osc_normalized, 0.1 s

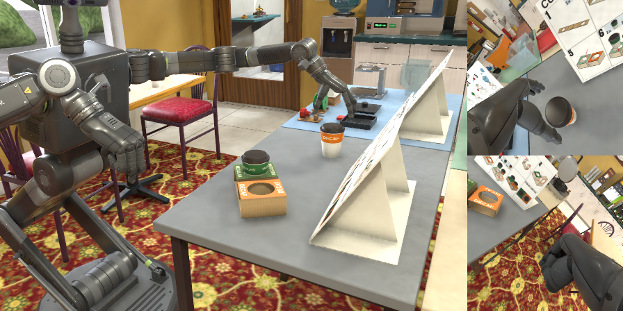R 470 -249 212, 0 0 -100, 97 25 0, 0, tips 21 44 81, 18 47 124, 6 43 75, -10 40 66, -22 39 60. L 640 502 150, 0 0 -100, -98 -17 1, 96, tips 15 12 123, 21 -105 124, 4 -106 125, -12 -107 122, -28 -104 102. Base. Camera 1024 -762 566, -48 78 -40, 86 51 -4

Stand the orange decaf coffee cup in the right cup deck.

[0.000, 0.000, 0.000, 0.000, 0.000, 0.000, 1.00, 0.000, 0.000, 0.000, 0.000, 0.000, 0.000, 0.000, 0.000, 0.000, 0.000, 0.000, 0.000, 0.000, 0.000, 0.000, 0.000, 0.000, 0.000, 0.000, 0.000, 0.000, -1.00, 0.000, 0.000, 0.000, 0.000, 0.000, 0.000, 0.000, 0.000, 0.000, 0.000, 0.000, 0.000, 0.000, 0.000, 0.000, 0.000, 0.000, 0.000]
